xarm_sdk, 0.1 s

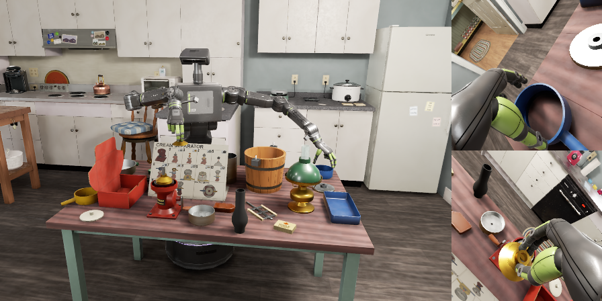R 610 -188 331, 0 0 -100, 100 -9 0, 20, tips 15 27 124, 24 62 126, 6 63 125, -11 43 56, -22 42 51. L 467 684 79, 0 1 -100, -77 -63 -1, 96, tips 15 12 123, 24 -106 124, 6 -106 125, -10 -40 66, -21 -39 60. Base. Camera 2152 -345 748, -93 23 -30, 24 97 1
right.set_servo_cartesian([609.7, -187.6, 331.4, -179.8, 0.1, 85.1])
right.set_gripper_position(179)
right.move_thumb(15.1, 27.4, 124.4)
right.move_index(23.9, 62.4, 125.8)
right.move_middle(6.3, 62.6, 125.1)
right.move_ring(-10.5, 43.0, 55.6)
right.move_little(-22.1, 41.6, 50.7)
left.set_servo_cartesian([467.0, 684.0, 78.8, -179.6, 0.4, -50.7])
left.set_gripper_position(850)
left.move_thumb(15.0, 12.2, 122.9)
left.move_index(24.0, -105.7, 124.0)
left.move_middle(5.8, -106.2, 125.3)
left.move_ring(-10.2, -40.1, 65.7)
left.move_little(-21.2, -39.0, 59.7)
base.move(0.0, 0.0, 0.0)

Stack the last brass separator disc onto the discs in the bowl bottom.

right.set_servo_cartesian([649.5, -222.2, 315.4, -180.2, 0.1, 81.1])
right.set_gripper_position(47)
right.move_thumb(16.7, 40.0, 121.4)
right.move_index(22.5, 54.6, 123.5)
right.move_middle(6.1, 57.7, 123.4)
right.move_ring(-10.7, 43.3, 55.5)
right.move_little(-21.4, 40.7, 51.3)
left.set_servo_cartesian([467.0, 684.1, 79.0, -179.6, 0.4, -50.7])
left.move_thumb(15.1, 12.1, 123.0)
left.move_index(23.9, -105.9, 123.9)
left.move_middle(5.8, -106.3, 125.3)
left.move_ring(-10.3, -40.7, 64.9)
left.move_little(-21.5, -39.1, 59.8)
